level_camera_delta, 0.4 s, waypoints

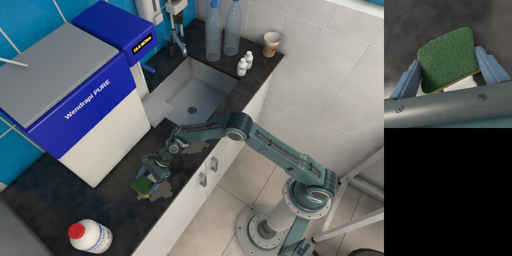R -251 985 337, -60 64 -48, -62 0 78, 78. Camera 1905, -5 85 52, 100 6 0

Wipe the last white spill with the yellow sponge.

R544501561500500499498
